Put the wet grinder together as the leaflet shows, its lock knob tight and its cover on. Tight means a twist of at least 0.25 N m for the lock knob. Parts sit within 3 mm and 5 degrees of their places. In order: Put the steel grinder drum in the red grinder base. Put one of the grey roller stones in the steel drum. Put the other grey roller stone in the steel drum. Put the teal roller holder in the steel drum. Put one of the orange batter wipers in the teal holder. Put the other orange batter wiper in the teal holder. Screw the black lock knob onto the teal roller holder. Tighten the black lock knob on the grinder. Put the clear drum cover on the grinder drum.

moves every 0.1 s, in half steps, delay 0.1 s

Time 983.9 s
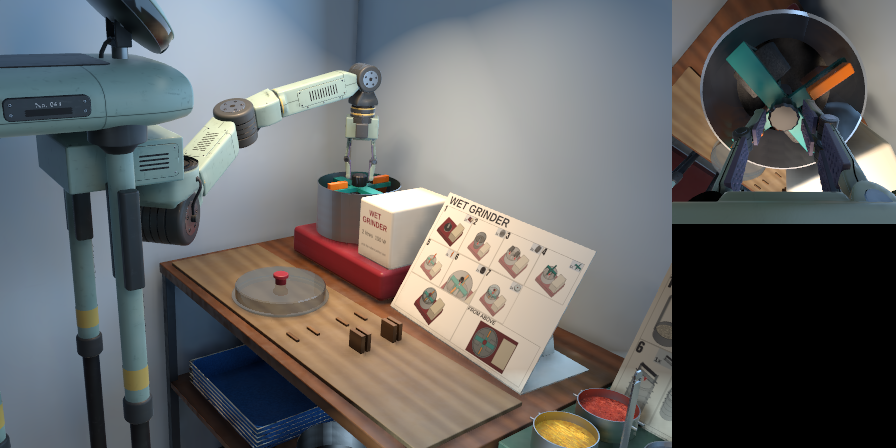C519 R521619701500600500599500515046e445581657

R500500500500394500500
R500500500500394500500
R500500500500390500500
R500498500500390500500
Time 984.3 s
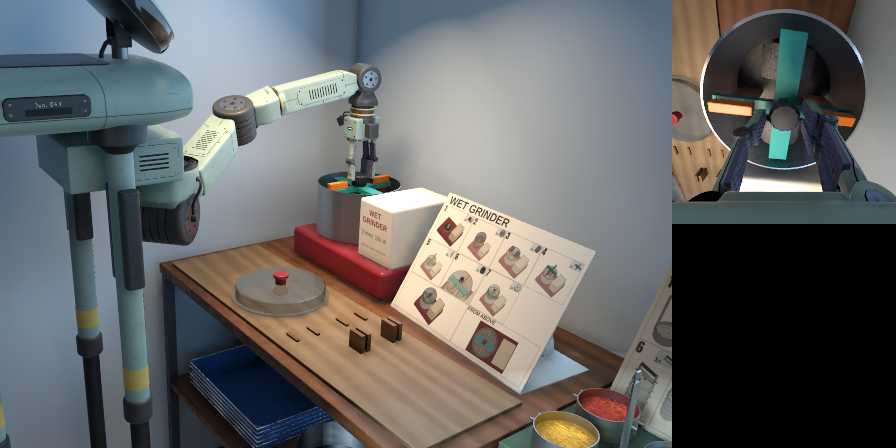C519 R521619701500600500567500574046e445580657

R501500498500396500485
R500500500500422500500
R500500500500454500500
R498500499500480500500
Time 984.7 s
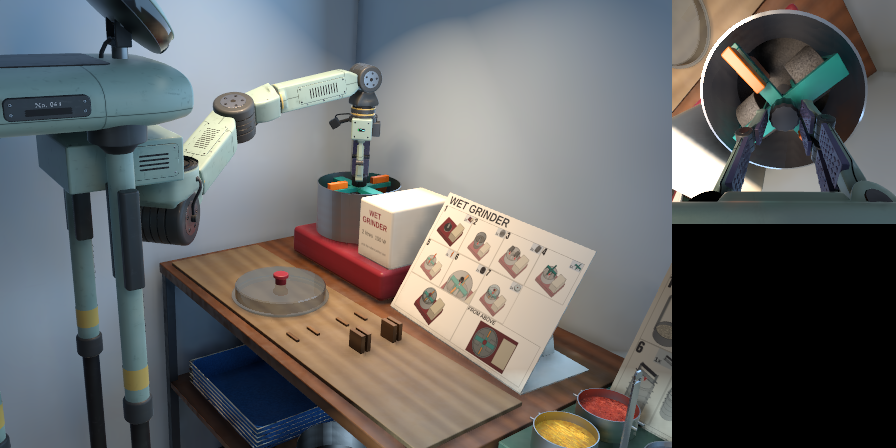C519 R521619701500600501500499600039e445578656

hold
hold
R500500500500544500490
R500500500500588500500
